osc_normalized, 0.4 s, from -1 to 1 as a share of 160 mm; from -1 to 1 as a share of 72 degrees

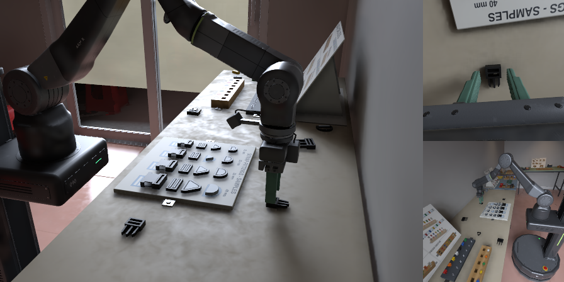R 686 -122 33, 0 0 -100, 5 100 0, 43. Base. Camera 737 -823 457, -23 88 -41, 97 25 0

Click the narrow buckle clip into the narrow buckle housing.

[0.000, -0.007, -0.115, 0.000, 0.001, -0.014, 0.72, 0.000, 0.000, 0.000]
